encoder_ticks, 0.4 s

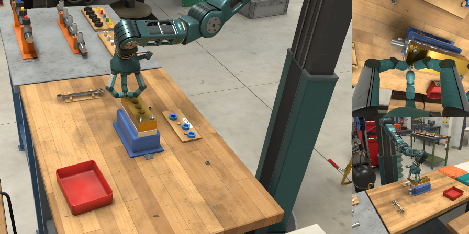R joints -26 47 49 -36 -108 -77, 563 180 118, -3 5 -100, -9 99 5, 15, tips 0 -16 135, 14 8 137, -13 8 136. Torso joints 812. Base. Camera 582 1321 807, -14 -82 -55, -99 10 9
1749,2585,2602,1641,816,1171,15,0,-16,135,14,8,137,-13,8,136,812,0,0,2048

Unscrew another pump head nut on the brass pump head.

1767,2665,2435,1732,751,1448,15,0,-16,137,14,9,137,-13,8,136,812,0,0,2048
